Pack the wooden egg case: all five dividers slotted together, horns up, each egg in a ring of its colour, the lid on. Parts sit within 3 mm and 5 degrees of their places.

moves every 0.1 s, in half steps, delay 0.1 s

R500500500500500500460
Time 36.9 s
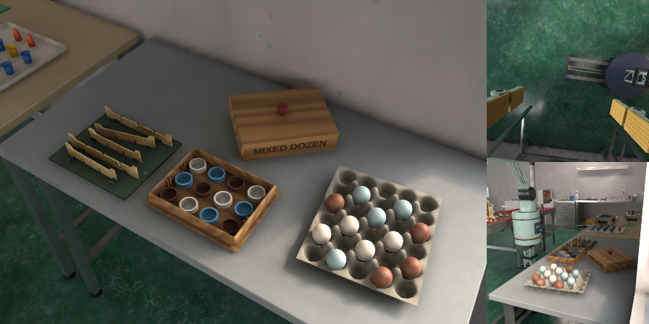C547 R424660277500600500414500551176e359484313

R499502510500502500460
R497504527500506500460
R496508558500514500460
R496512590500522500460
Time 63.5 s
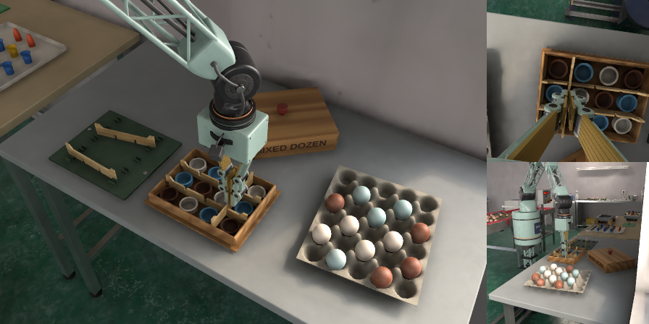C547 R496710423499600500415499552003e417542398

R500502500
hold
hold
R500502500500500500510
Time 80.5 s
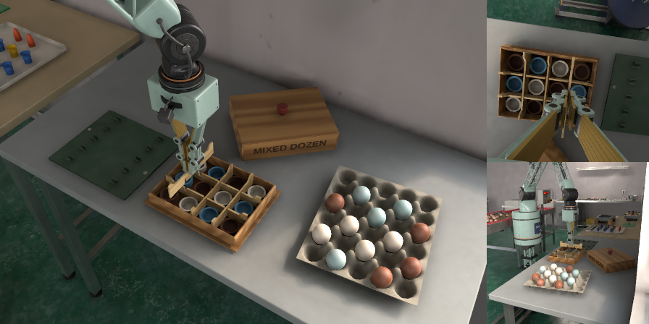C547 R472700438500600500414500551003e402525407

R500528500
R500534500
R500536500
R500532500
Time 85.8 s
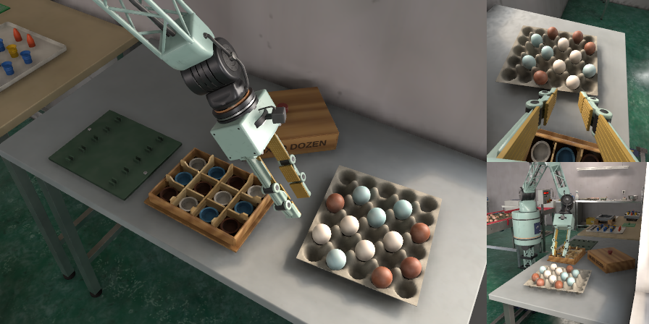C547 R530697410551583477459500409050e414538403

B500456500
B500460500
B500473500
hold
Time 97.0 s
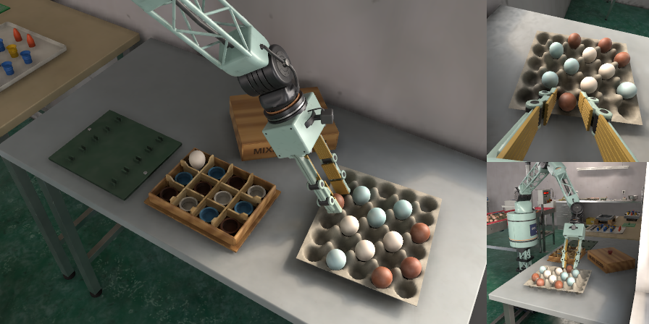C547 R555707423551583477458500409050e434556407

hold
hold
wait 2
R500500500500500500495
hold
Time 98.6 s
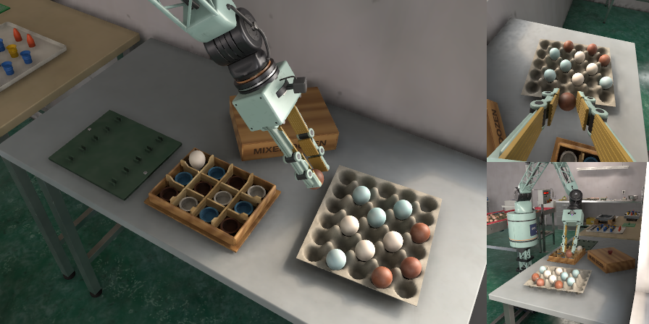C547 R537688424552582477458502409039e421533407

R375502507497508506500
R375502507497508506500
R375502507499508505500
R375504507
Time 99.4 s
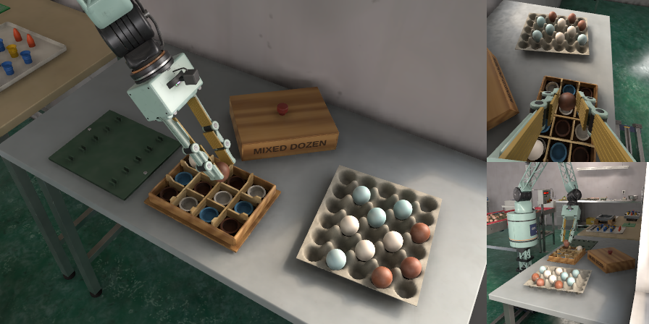C547 R485688428551582474452502412039e398514417

R384508506499506505500
R406516505
R435520503
R465516499499504505500
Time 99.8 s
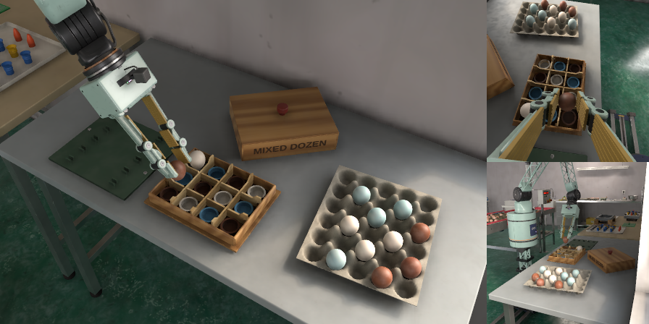C547 R462689429550582473450502413039e387510424

R486510499
R498506501499502503500
hold
hold
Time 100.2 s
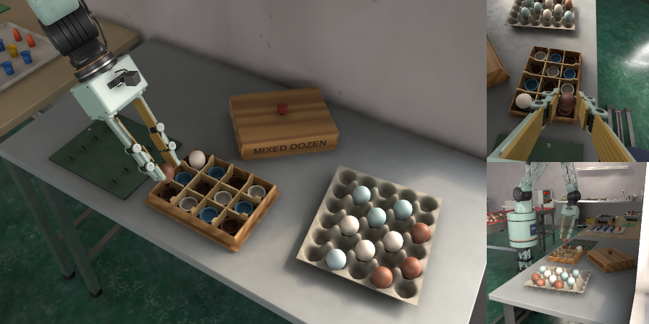C547 R457692429548583471448500414039e387511426

hold
R498510501
R498524501
R500542500
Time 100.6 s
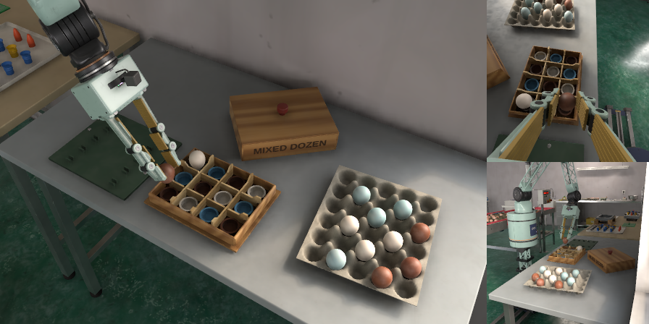C547 R457692430548583471448500414039e387511427

R500554500
R500552500
R498544501
R498526501
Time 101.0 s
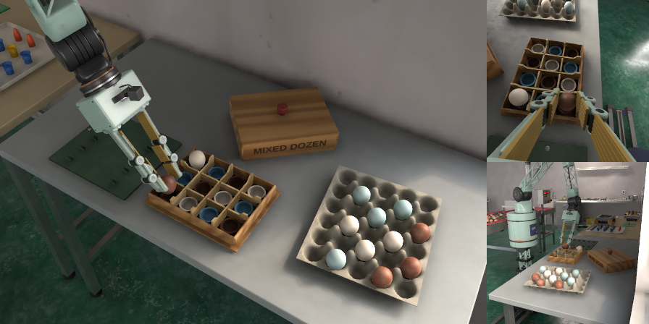C547 R457703430548583471448500414039e392519431

R500512500
hold
hold
R500502500501500502510
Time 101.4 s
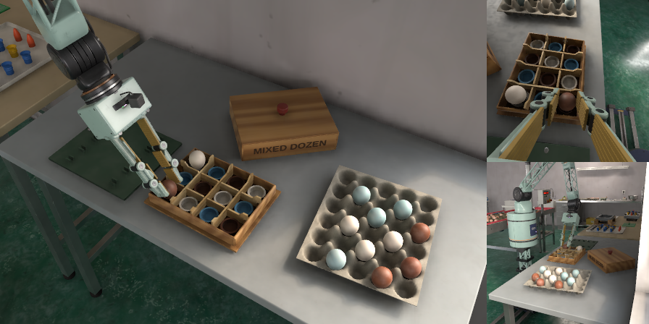C547 R457706430548583471449500414039e393522433

R500502500500500500506
R500502500500500500500
hold
hold
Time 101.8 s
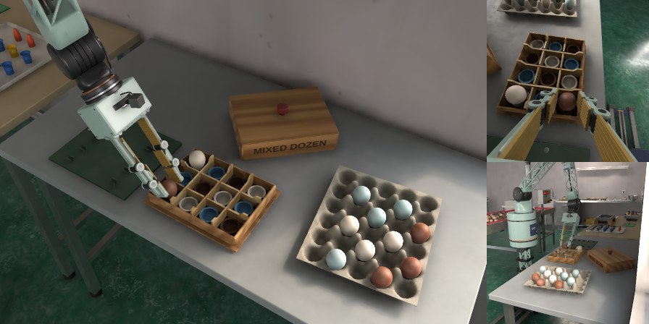C547 R457706430548583471449500414045e393522433

hold
R500486500
R503466498
R521442488
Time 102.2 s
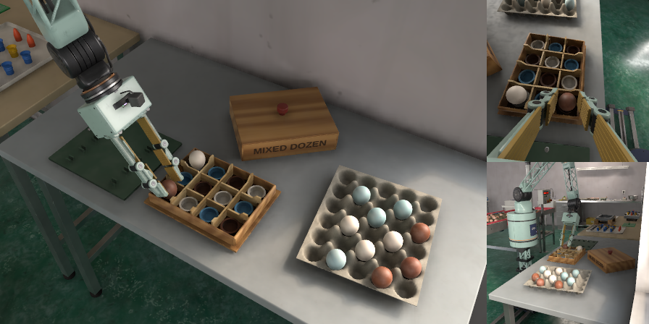C547 R457704430548583471449500414045e393521432

R544436477500498500505
R576452464
R599474451500498500500
R614492446500496500500
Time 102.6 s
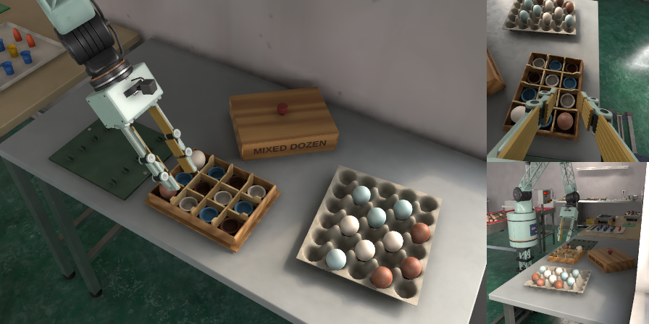C547 R469693424548583472450500414050e393513423

R615496444
R613498445501496497500
R613500445501494497500
R615500444500494496500
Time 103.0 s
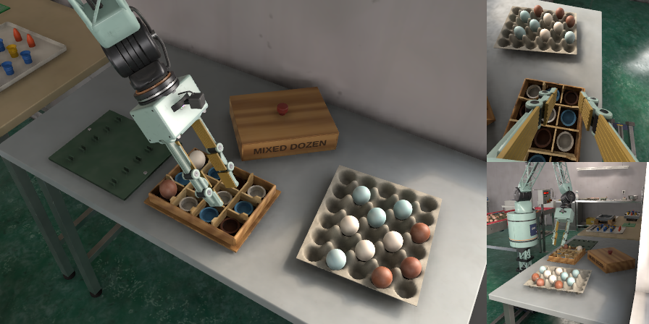C547 R493693412547584473452499412050e405516410

R616500445500494496500
R616500445
R618498444500494496500
R616498445
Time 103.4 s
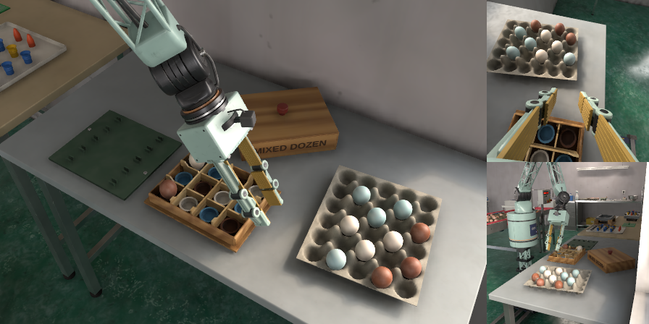C547 R517693400548584474454499411050e416522398

R614500446501494495500
R613506447501494495500
R605512449
R584520461500496496500
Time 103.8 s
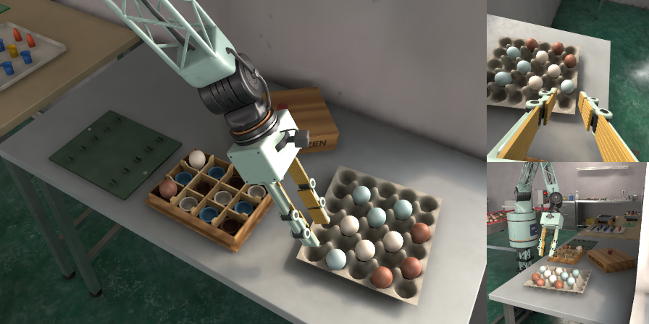C547 R538693390549584476457499410050e426530388

R559524473
R532518487
R512512498
R502502503500498496500
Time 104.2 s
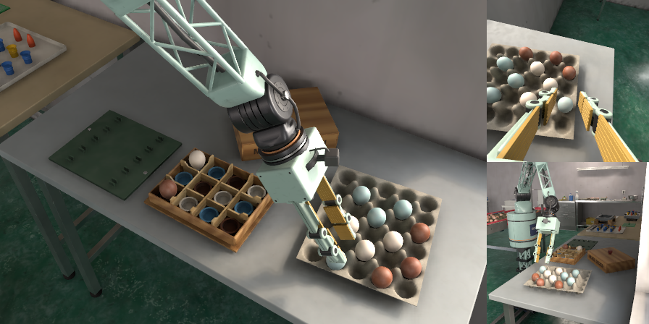C547 R551698384550584477458500409050e433538383

R499500503
hold
hold
R501508502
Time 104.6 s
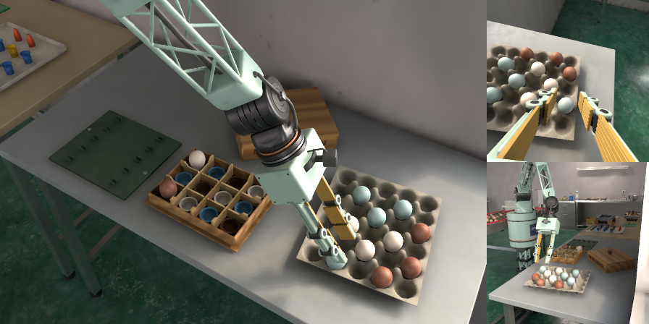C547 R551698384551583477459500409050e433538383

R501516502
R501530502
R498536501
R498536501
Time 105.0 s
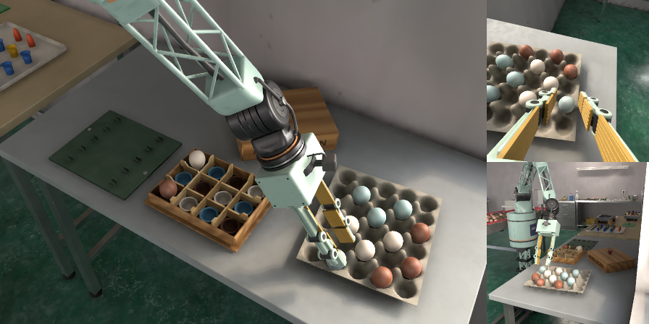C547 R551702384551583477459500409050e434541383

R500528500
R500514500
R500508500
hold
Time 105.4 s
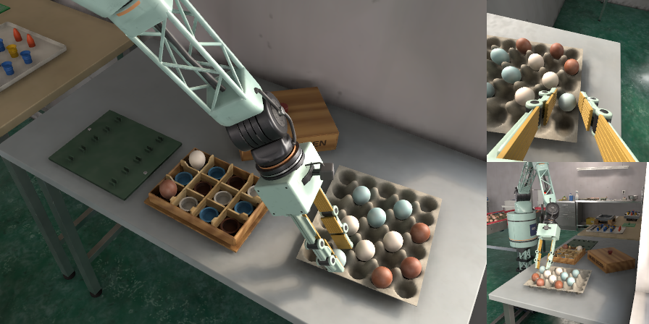C547 R551707384551583477459500409050e436545384

R500502500
hold
R500500500500500500486
hold
hold
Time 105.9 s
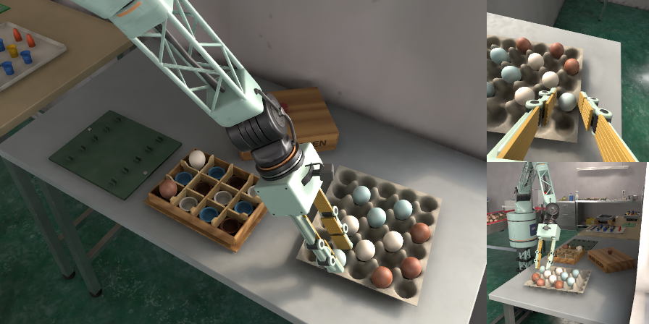C547 R551707384551583477459500409050e437545384

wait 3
R500500500500500500495
hold
hold
R500480500
R498458501
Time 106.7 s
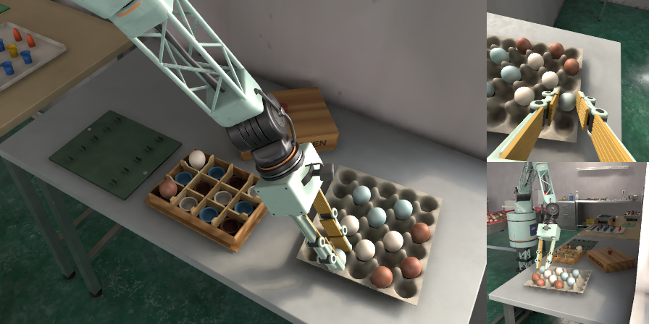C547 R551707384551583477459500409039e437545384

R486426508
R471412519
R443428537499504503500
R418456554
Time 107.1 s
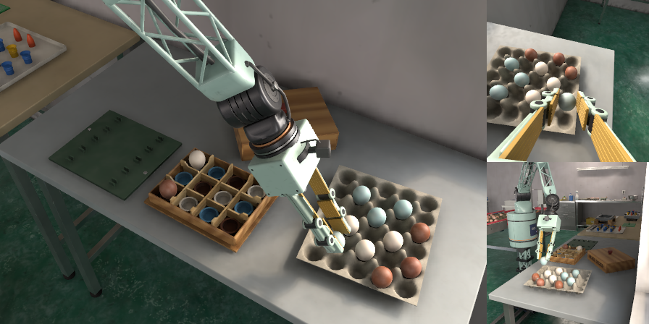C547 R547692387552583478459501409039e431534384

R401484565498504501500
R395494569498504501500
R391502571499504503500
R391504571499504505500
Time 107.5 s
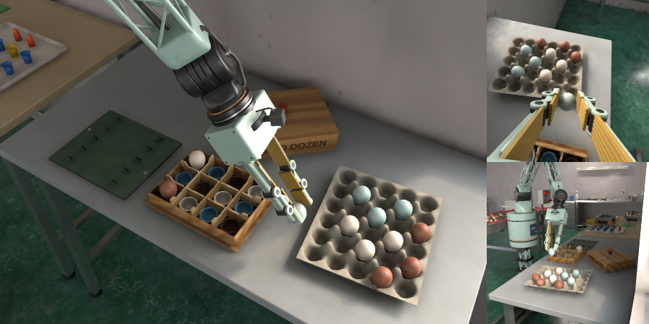C547 R526688401552582477457502410039e420524393

R391504571499504505500
R391502571
R391504571499504503500
R391502571499504503500
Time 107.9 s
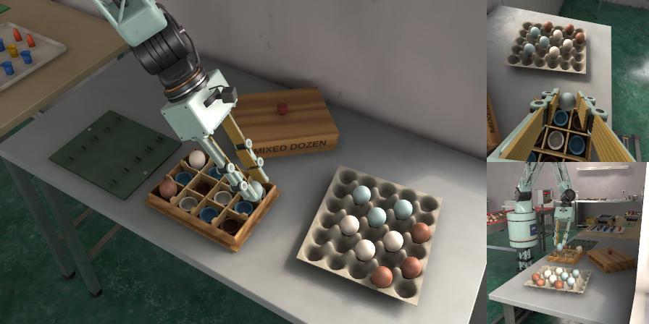C547 R504688416551582475456501410039e409518405

R393504570
R393504570499504505500
R393506570500506504500
R398508567
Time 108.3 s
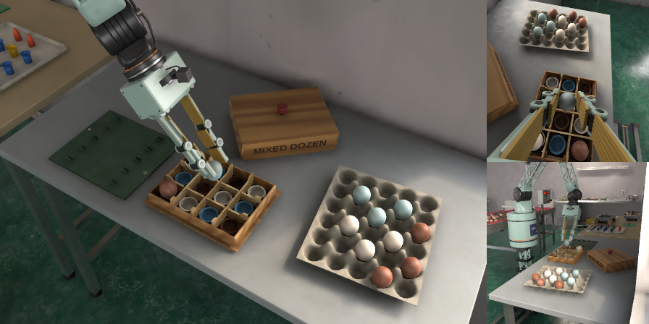C547 R482688431551582474454501411039e397514418

R416514555
R436518541499502503500
R465516523
R485512511
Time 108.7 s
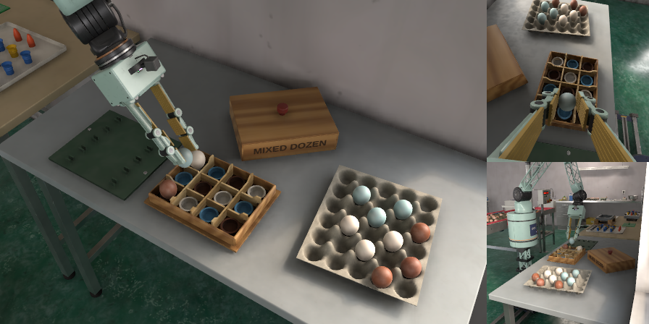C547 R465691441550582473452500412039e387514429

R498506501
hold
hold
R500510500
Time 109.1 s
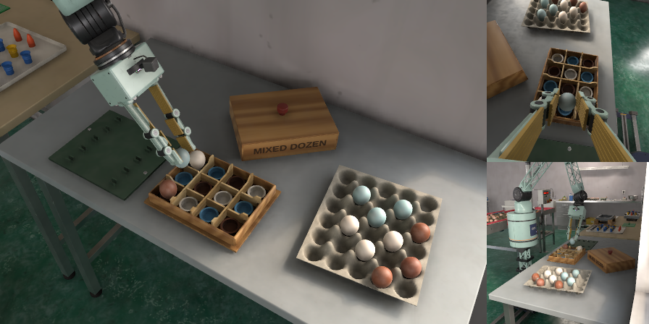C547 R465692442549583473452500412039e387515431

R500524500
R500542500
R498554501
R498554501
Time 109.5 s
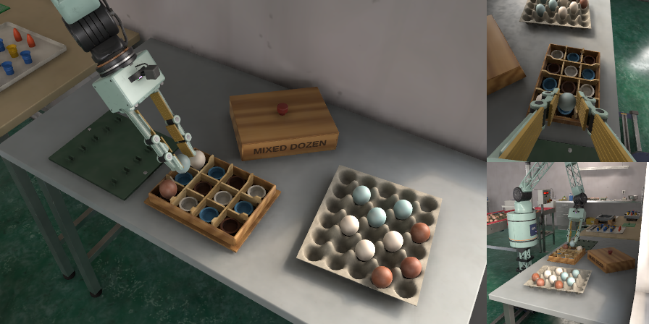C547 R465698442549583472451500413039e389518433

R500544500
R500524500
R500512500
hold
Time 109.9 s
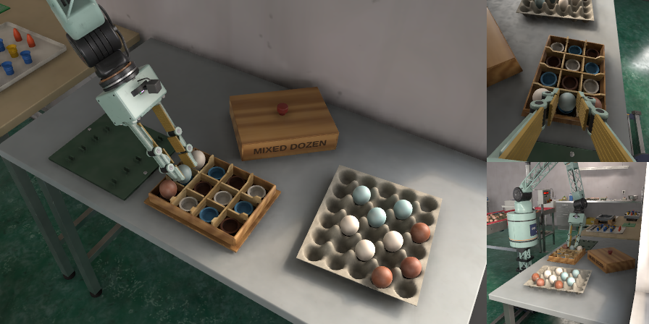C547 R465706442550582472452500412039e393525437

hold
R500500500500500500500
hold
hold
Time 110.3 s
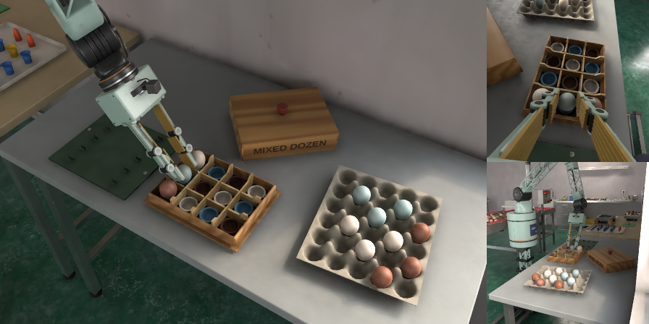C547 R465706442550582473452501412039e393525436

hold
R500500500500500500510
R500500500500500500506
hold
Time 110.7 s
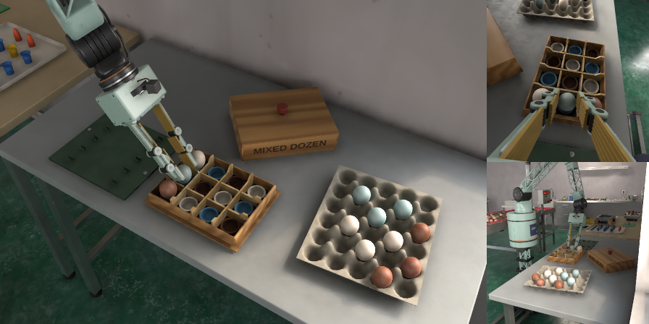C547 R465706442550582473452500412040e393525437

hold
hold
hold
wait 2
R500484500501500502500
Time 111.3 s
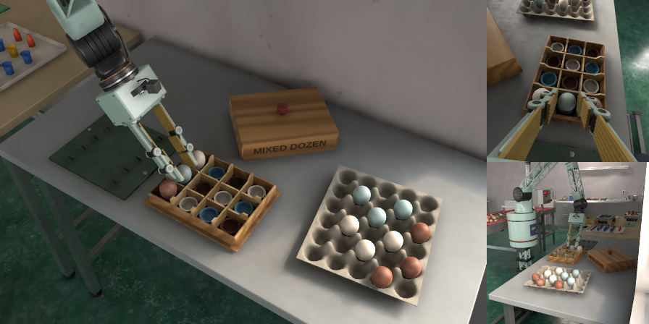C547 R465706442550582473452500412045e393525437

R503466498
R520446491
R544440484500500500505
R578452472
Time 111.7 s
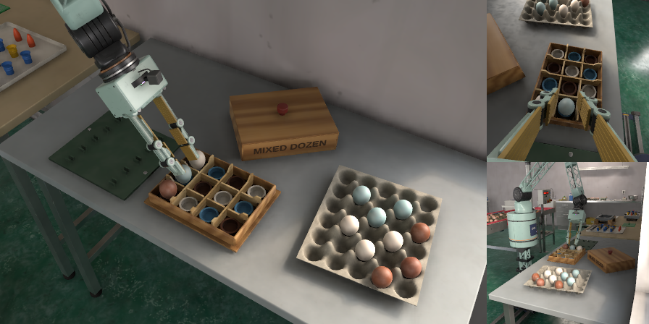C547 R467698441549583473452500412045e391520433

R600474461500498500500
R616494457500496500500
R618498453
R619498455501496497500
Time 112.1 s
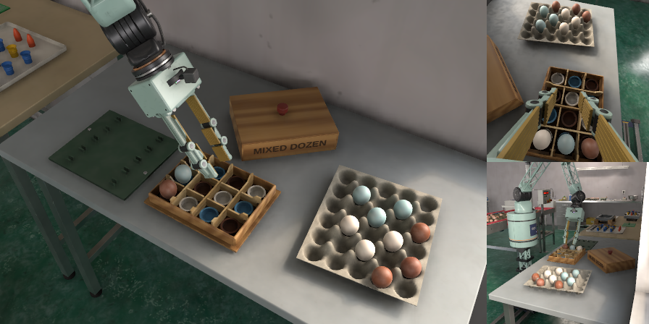C547 R489692433548583474453499412050e399519422

R620500457
R619498455500496496500
R620500457500496496500
R620502457500496496500
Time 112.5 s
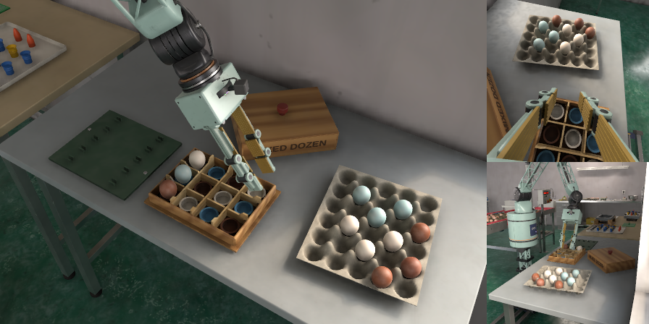C547 R510692425548584474454499411050e411525412

R620500457501496495500
R619500455501496495500
R621500454501496495500
R616506457500494496500
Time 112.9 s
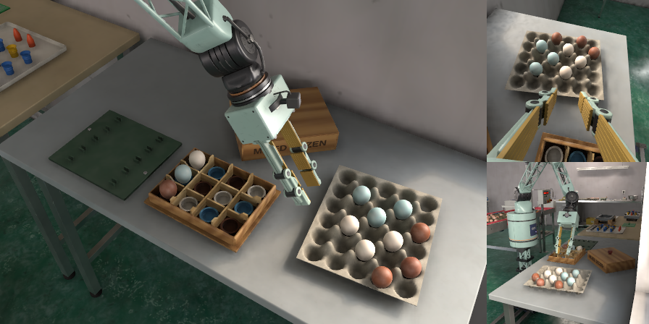C547 R538692414548584475456499410050e423534403

R609514461
R584522470
R559526478
R531518489
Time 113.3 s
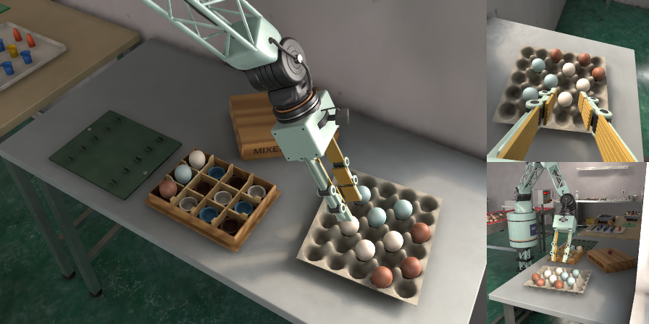C547 R558696407548584476457499409050e433546396

R512510498
R500506500500498496500
hold
hold
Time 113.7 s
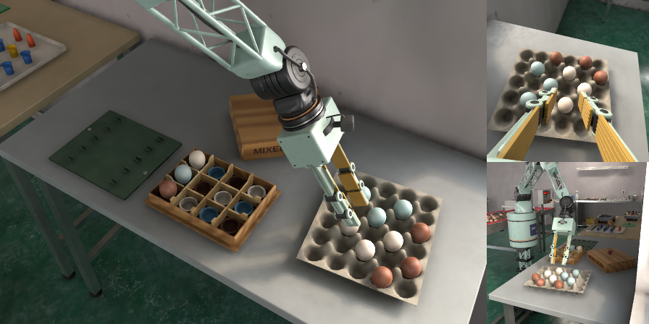C547 R561698406550583477458500409050e435549395

hold
R501508502
R501516502
R501530502
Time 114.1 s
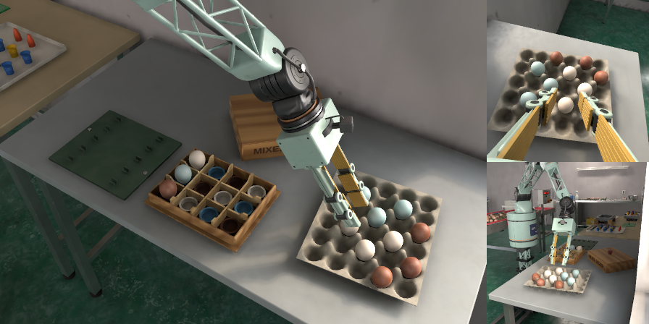C547 R561699406551583477459500409050e435549396

R500536500
R500534500
R500526500
R501516502
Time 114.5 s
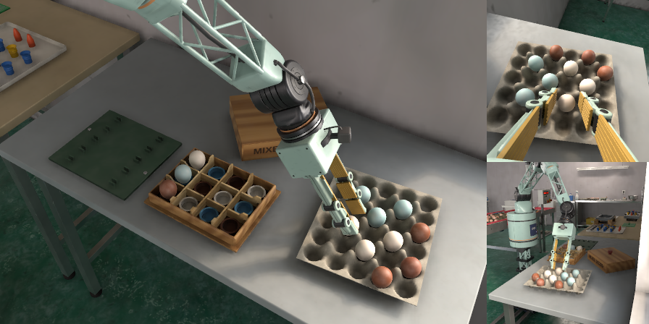C547 R561706406551583477458500409050e437554396

R501510502
hold
hold
hold
R500500500500500500486
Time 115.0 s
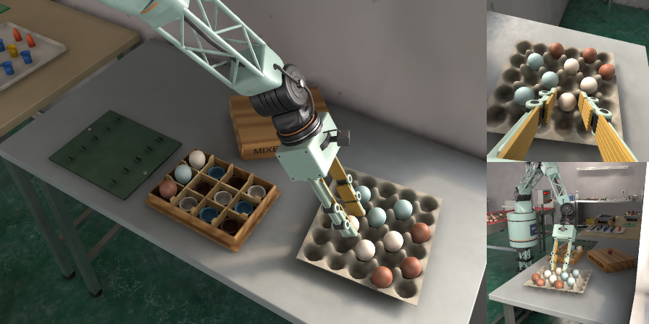C547 R561707407551583477458500409050e438556397

hold
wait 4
R500500500500500500495
hold
hold
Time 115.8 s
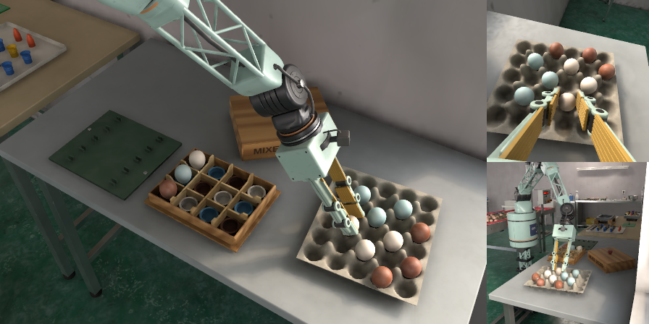C547 R561707407551583477458500409039e438556397

R500484500
R497464499
R489432501
R477418504
R446426510
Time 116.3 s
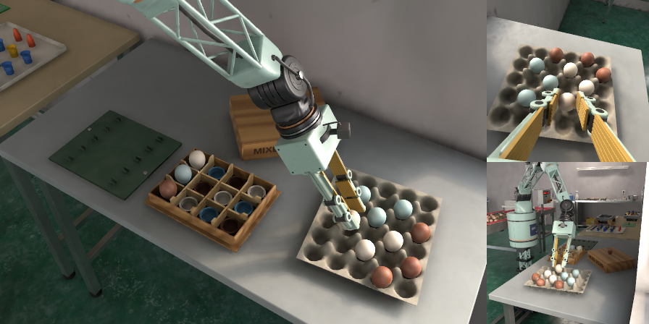C547 R560700407552582477459500409039e435550396

R418448514
R397474517498500501500
R385492517
R381502517
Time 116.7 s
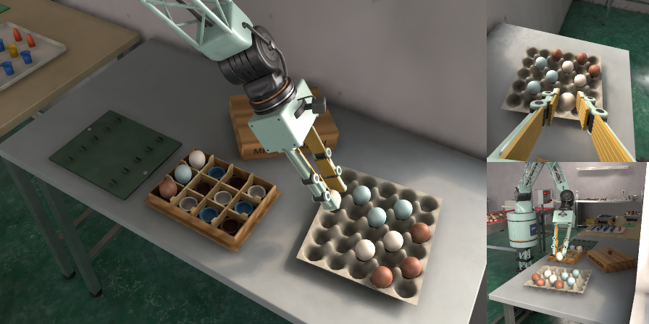C547 R545688410553582478460501409039e425533397

R380502520
R379502518499500505500
R379502518
R381504517
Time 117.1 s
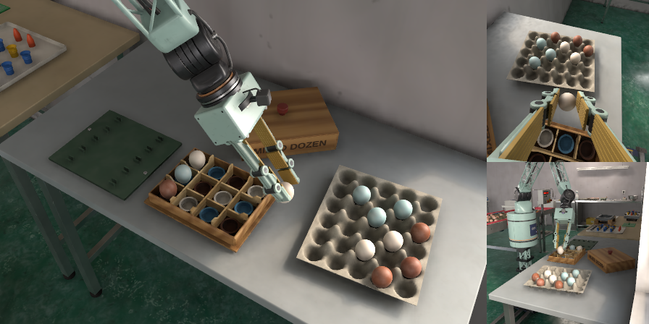C547 R520688414553582478460501408039e414522402

R379504518
R379504518
R382504519
R385508517499500505500
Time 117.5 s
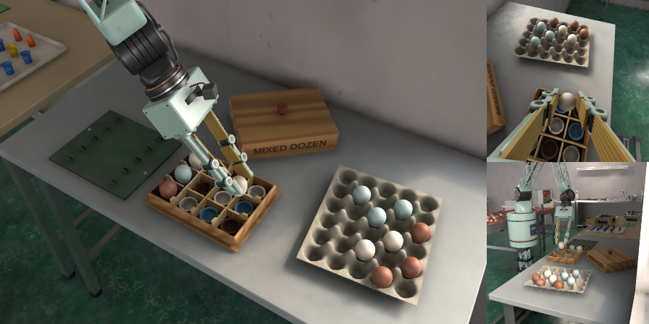C547 R496688418553582479461502408039e404514408

R392510516
R412516511
R438518508
R468518504
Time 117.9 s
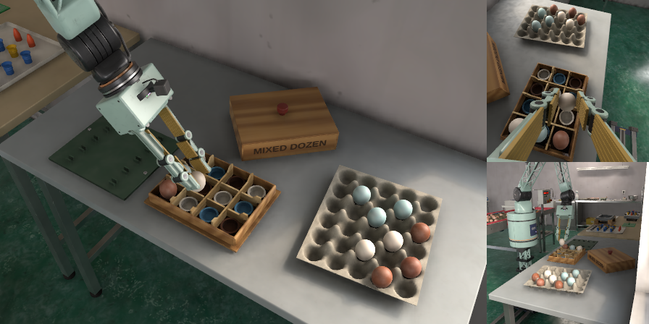C547 R474689421553582479462501408039e395510414

R489510501
hold
R500502500
hold
